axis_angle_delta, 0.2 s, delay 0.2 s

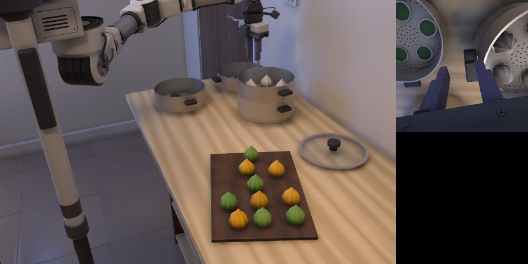R 850 165 167, 1 0 -100, 11 -99 0, 36. Base. Camera 94 -1033 644, 35 80 -48, 90 -43 -6

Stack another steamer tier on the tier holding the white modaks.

position: -1.9 10.4 -2.8; rotation: 0.01 0.02 1.00 17.1
base: 0.0 0.0 0.0
